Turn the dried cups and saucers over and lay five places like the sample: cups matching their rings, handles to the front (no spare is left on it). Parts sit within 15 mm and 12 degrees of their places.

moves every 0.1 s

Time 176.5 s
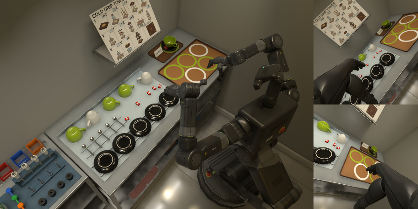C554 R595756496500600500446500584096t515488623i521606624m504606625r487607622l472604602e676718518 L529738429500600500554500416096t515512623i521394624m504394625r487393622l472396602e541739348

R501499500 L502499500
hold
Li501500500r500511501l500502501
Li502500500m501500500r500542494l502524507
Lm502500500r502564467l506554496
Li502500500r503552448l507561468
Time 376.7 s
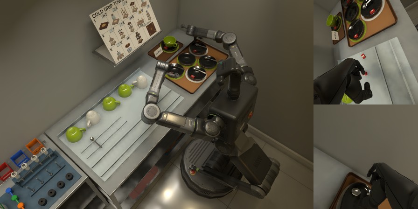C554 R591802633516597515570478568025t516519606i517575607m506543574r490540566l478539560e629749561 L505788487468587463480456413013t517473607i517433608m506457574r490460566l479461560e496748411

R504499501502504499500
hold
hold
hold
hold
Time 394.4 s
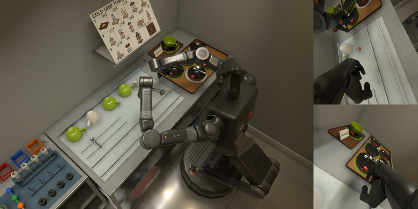C554 R514799526500600500563500578008t517531606i518564608m506543574r490540566l479539560e576746520 L483780450469587463480456413013t517473607i517433608m506457574r490460566l479461560e497751375

hold
hold
hold
hold
R502499501
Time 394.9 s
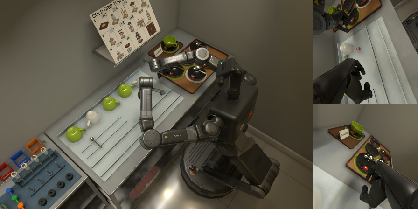C554 R514799527500600500563500578008t517531606i518564608m506543574r490540566l479539560e576746520 L483780450469587463480456413013t517473607i517433608m506457574r490460566l479461560e497751375

hold
R502499501
R502499501
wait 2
B500501500
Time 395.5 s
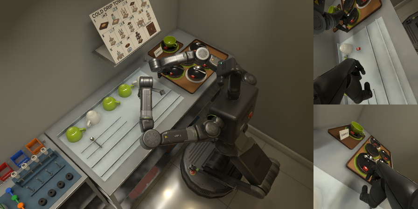C554 R514799527500600500563500578008t517531606i518564608m506543574r490540566l479539560e576746520 L483780450469587463480456413013t517473607i517433608m506457574r490460566l479461560e497751375

B500505500
B500511500
B500518500
B500523500
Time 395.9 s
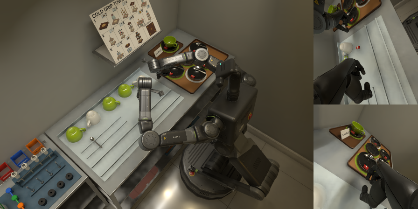C554 R512799524500600500563500578008t517531606i518564608m506543574r490540566l479539560e573746517 L481780447468587463480455413013t517473607i517433608m506457574r490460566l479461560e494751372

B500529500
B500534500
B500539500
B500543500
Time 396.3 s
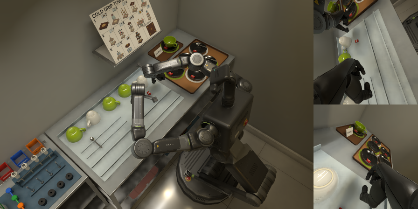C554 R503799513500600500563500578008t517531606i518564608m506543574r490540566l479539560e564746506 L471780436468587463480456413013t517473607i517433608m506457574r490460566l479461560e485751361

B500547500
B500552499
B500556499
B500559500
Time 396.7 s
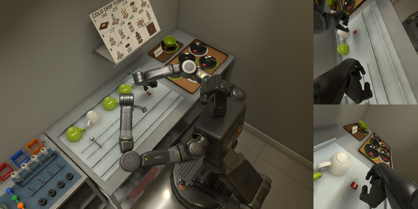C554 R489799496500600500563500577008t517531606i518564608m506543574r490540566l479539560e550746489 L458780419468587463480456413013t517473607i517433608m506457574r490460566l479461560e471751344

B500561500
B500563500
B500564500
B500565500
